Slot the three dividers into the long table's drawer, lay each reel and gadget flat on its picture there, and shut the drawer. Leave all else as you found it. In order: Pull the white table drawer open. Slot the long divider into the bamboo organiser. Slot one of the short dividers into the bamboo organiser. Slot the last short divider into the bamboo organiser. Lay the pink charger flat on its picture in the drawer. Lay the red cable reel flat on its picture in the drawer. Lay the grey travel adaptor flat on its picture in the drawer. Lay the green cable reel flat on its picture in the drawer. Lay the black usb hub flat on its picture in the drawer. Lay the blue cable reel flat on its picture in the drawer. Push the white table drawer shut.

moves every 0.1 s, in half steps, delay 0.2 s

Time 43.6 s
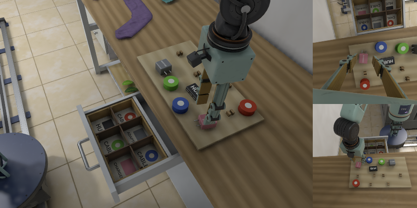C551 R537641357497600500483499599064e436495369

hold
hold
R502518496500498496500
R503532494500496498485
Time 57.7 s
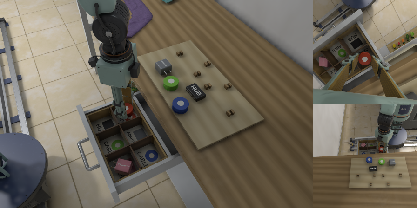C551 R471671382500600500525500597053e425477383

R500530500
R500520500
hold
R500502500
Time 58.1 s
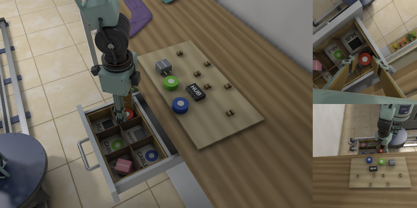C551 R471679382500600500525500597053e430484383

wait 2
R500504500500500500510
R498504500500500500504
hold
R500502500
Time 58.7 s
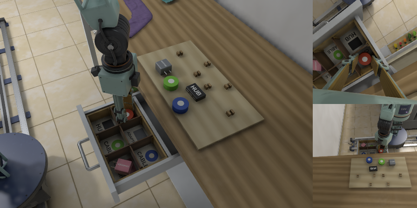C551 R472680382501600500525500597053e430484383

hold
hold
hold
hold
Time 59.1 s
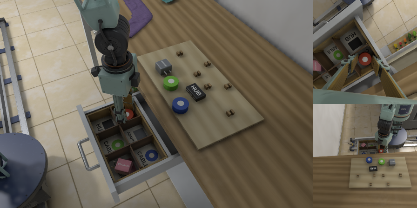C551 R471680382501600500525500597057e431485383

hold
R500482500
R500462500
R500442500
R502432500500504502513
R505418506500516502500
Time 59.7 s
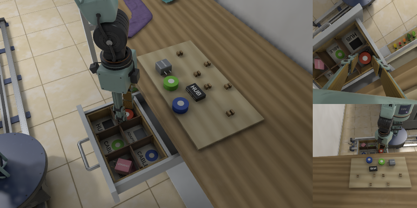C551 R471675382501600500525500597057e428482383

R513408513500528500500
R524408526500534500500
R535416535500536502500
R546430544500538504500
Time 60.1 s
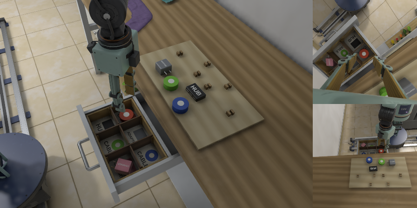C551 R473657384501600500539500592070e419469384

R553442550500538502500
R559458557500538500500
R562466563500538500500
R566474566502536500500
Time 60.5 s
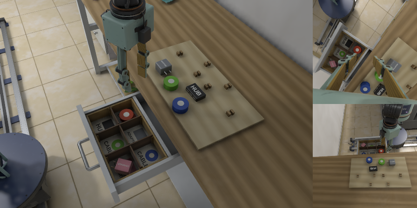C551 R483643393500600500562500578070e413463389

R568484568502536500500
R570494568502534498500
R568504566502530498500
R549512550502518498500
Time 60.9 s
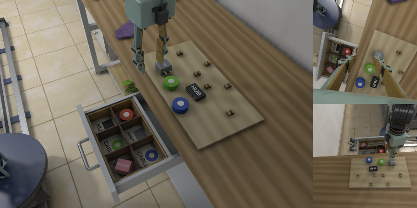C551 R497637407499600499581501558070e416467397

R533518531502508496500
R515514515
hold
hold
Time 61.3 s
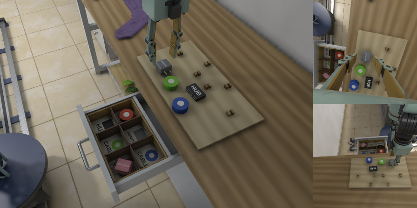C551 R506640417499600499588501548070e421474404

hold
R500518498
R500534498500498500485
R500542498
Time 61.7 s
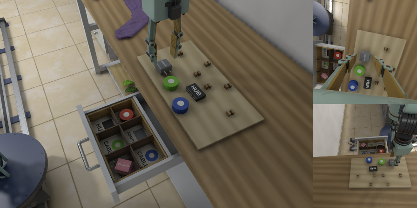C551 R506640417500600500588500548070e421474404

R500536500
R500522500
R500508500
hold
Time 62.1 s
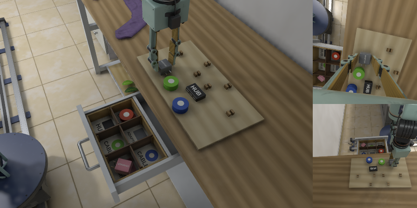C551 R506648417500600500587500549055e425478404

R500498500502500500489
hold
hold
hold
